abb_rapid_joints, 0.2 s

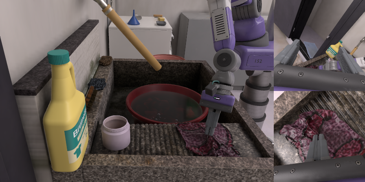R joints 37 49 10 98 85 -21 80, 505 -410 180, 34 -18 -92, -47 -88 0, 2. L joints -34 15 -17 133 138 46 32, 467 -59 589, 66 -75 -7, -69 -64 33, 94. Torso joints 256. Camera 1087 -647 612, -89 1 -45, -1 100 2
T_ROB_R: MoveAbsJ [37.0,49.2,10.4,98.1,85.2,-21.0,80.4], vmax, fine, tool0;
T_ROB_R: g_MoveTo 2.0;
T_ROB_L: MoveAbsJ [-34.0,15.1,-17.4,132.7,138.5,46.3,31.8], vmax, fine, tool0;
T_ROB_L: g_MoveTo 94.0;
Set_torso [255.7];

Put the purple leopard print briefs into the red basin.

T_ROB_R: MoveAbsJ [37.0,44.3,10.8,102.0,87.1,-21.5,79.5], vmax, fine, tool0;
T_ROB_R: g_MoveTo 1.1;
T_ROB_L: MoveAbsJ [-34.0,15.0,-17.4,132.8,138.5,46.3,31.7], vmax, fine, tool0;
